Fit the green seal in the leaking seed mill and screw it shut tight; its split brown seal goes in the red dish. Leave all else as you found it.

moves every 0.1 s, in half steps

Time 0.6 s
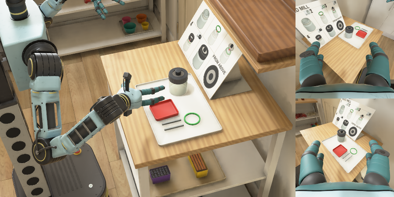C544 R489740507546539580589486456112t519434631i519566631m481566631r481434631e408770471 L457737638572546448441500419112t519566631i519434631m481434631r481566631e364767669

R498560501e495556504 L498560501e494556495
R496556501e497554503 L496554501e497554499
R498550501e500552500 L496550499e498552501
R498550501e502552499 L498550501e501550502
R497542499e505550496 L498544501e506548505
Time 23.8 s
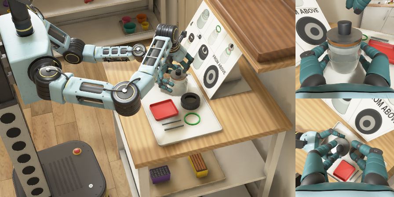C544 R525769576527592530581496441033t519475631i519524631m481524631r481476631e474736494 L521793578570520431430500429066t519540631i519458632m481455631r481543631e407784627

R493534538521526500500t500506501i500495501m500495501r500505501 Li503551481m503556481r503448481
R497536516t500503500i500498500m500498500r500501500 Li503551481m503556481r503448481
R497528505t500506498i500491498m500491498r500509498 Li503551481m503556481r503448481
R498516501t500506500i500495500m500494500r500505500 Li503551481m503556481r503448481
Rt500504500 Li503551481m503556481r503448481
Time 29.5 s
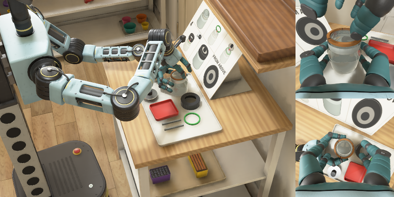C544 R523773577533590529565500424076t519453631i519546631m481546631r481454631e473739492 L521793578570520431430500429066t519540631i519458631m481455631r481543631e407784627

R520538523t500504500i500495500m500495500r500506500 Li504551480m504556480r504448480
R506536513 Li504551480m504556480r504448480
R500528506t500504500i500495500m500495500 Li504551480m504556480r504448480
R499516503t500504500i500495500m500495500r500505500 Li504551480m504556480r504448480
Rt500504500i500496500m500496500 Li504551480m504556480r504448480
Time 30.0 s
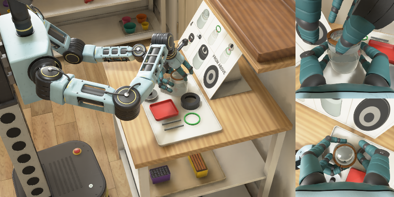C544 R525779579534589529565500424065t519459631i519540631m481540631r481460631e473742495 L521793578570520431430500429066t519540631i519458631m481455631r481543631e407784627

Rt500500499i500499500m500499500r500501500 Li504551480m504556480r504448480
Rt500502500i500495500m500494500r500506500 Li504551480m504556480r504448480
Rt500505499i500490499m500489499r500511499 Li504551480m504556480r504448480
Rt500508500i500487499m500486499r500515499 Li504551480m504556480r504448480
Rt500501500i500502500m500499500r500501500 Li504551480m504556480r504448480
Rr500501500 Li504551480m504556480r504448480
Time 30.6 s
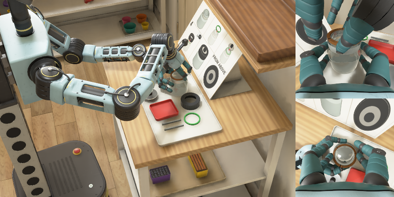C544 R525779579534589529565500424048t519465631i519530631m481538631r481461631e473742495 L521793578570520431430500429066t519540631i519458631m481455631r481543631e407784627

Rr500502500 Li504551480m504556480r504448480
R498498501i500504500m500498500 Li504551480m504556480r504448480
R498486501m500497500 Li504551480m504556480r504448480
R497472497500498500500r500504500 Li504551480m504556480r504448480
R488454483500490500500 Li504551480m504556480r504448480
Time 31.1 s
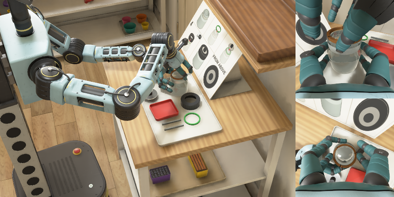C544 R525778579534589529565500424058t519463631i519537631m481539631r481461631e473741495 L521793578570520431430500429066t519540631i519458631m481455631r481543631e407784627

R476448463500480500500m500497500 Li504551480m504556480r504448480
R461466435498468501500 Li505551480m504556480r504448480
R447494412499460503500 Li505551480m504556480r505448480
R441526397499458503500 Li505551480m504556480r505448480
R439548398501458502500 Li505551480m505556480r505448480
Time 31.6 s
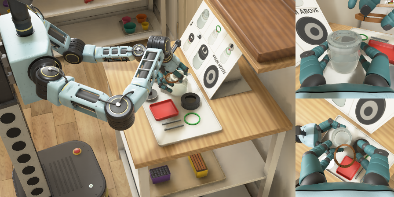C544 R517773566527590535580500440058t519463631i519537631m481537631r481463631e467740480 L521793578570520431430500429066t519540631i519458631m481455631r481543631e407784627

R444566407501462502500m500501500 Li505551480m505556480r505448480
R452576421501466502500r500500501 Li505551480m505557480r505448480
R466574444501474502500 Li505551480m505557480r505448480
R477564465500480500500r500499500 Li505551480m505556480r505448480
R486546483500488500500 Li505551480m505556480r505448480
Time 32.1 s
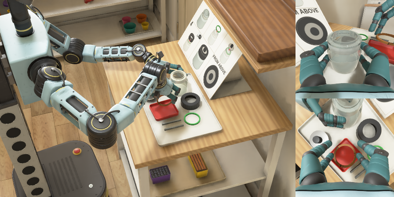C544 R508787550518589541592500460058t519463631i519537631m481538631r481463632e455740464 L521793578570520431430500429066t519540631i519458631m481455631r481543631e407784627

R492530494 Li505551480m505556480r505448480
R497516497 Li505551480m505556480r505448480
Li505551480m505556480r505448480
Li505551480m505556480r505448480
Li505551480m505556480r505448480
Li505551480m505557480r505448480
R498500501 Li505551480m505557480r505448480
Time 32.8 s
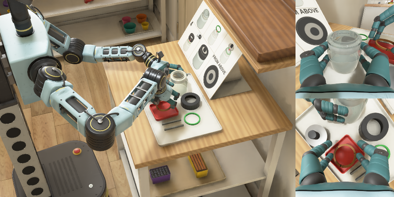C544 R507792549517589542593500462058t519463631i519537631m481538631r481462631e454741464 L521793578570520431430500429066t519540631i519458631m481455631r481543631e407784627

R496508501 Li505551480m505556480r505448480
R497518503500498500500 Li505551480m505556480r505448480
R497526503 Li505551480m505557480r505448480
R498528501r500501500 Li505551480m505557480r505448480
R498524501 Li505550480m505557480r505448480
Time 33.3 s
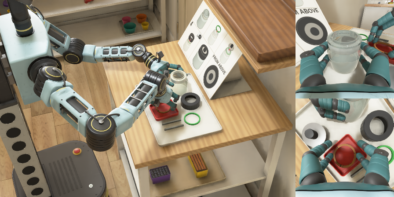C544 R507795550517589542593500463058t519463631i519537631m481538631r481462631e454742464 L521793578570520431430500429066t519540631i519458631m481455631r481543631e407784627

R498516501t500496500i500504500m500504500r500497500 Li505550480m505556480r505448480
R498510501r500496500 Li505550480m505556480r505448480
Rr500497500 Li505550480m505557480r505448480
R498500501 Li505550480m505556480r505448480
R498498501t500499500 Li505550481m505556481r505449481
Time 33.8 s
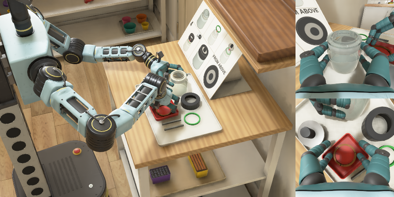C544 R507798549517589542593500463066t519459631i519541631m481541631r481459631e454742464 L521793578570521431430500429066t519540631i519458631m481455631r481543631e407784627

R498490501r500499500 Li505550481m505556481r505449481
R498482501 Li505550481m505556481r505449481
R500472500498500501500 Li505550481m505556481r505449481
R500472500496500501500 Li505550481m505556481r505449481
R502476499494498502500 Li505550481m505556481r505449481
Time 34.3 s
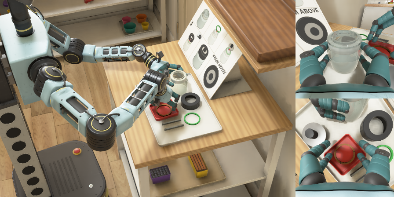C544 R507794549516590541593500463066t519459631i519541631m481542631r481459631e454741464 L521793578570521431430500429066t519540631i519458631m481455631r481543631e407784627

R504482499 Li505550481m505556481r505449481
Li505550481m505556481r505449481
Li505550481m505556481r505449481
Li505550481m505556481r505449481
Li505550481m505556481r505449481
Li505550481m505556481r505449481
Li505550481m505556481r505449481
Rt500496501i500504501m500504501r500496501 Li505550481m505556481r505449481
Rt500488502i500512502m500512502r500488502 Li505550481m505556481r505449481
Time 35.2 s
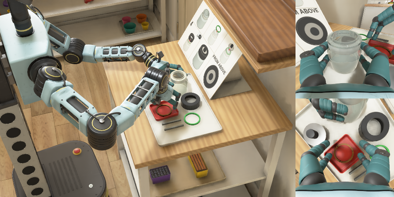C544 R508792549515591540593500464071t519456632i519543631m481544632r481456632e455741465 L521793578570521431430500429066t519540631i519458631m481455631r481543631e407784627

Rt500481501i500520501m500519501r500481501 Li505550481m505556481r505449481
Rt500481499i500520499m500520499r500480499 Li505550481m505556481r505449481
Li505550481m505556481r505449481
Li505550481m505556481r505449481
Li505550481m505556481r505449481
Li505550481m505556481r505449481
R500498500497500499500t500505500i500494500m500494500r500505500 Li505550481m505556481r505449481
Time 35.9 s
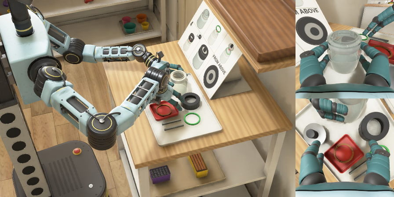C544 R508792549515591540593500464112t519434631i519565631m481566631r481435631e455741465 L521793578570521431430500429066t519540631i519458631m481455631r481543631e407784627

R510496497494500502500t500512500i500488500m500488500r500511500 Li505550481m505556481r505449481
R520496492489500504500t500511500i500488500m500489500r500511500 Li505550481m505556481r505449481
R531496486485500505500t500511499i500489499m500489499r500510499 Li505550481m505556481r505449481
R536496482483498505500t500511499i500489499m500490499r500510499 Li505550481m505556481r505449481
R538496480483498505500t500511494i500489494m500489496r500511498e525498528 Li505550481m505556481r505449481
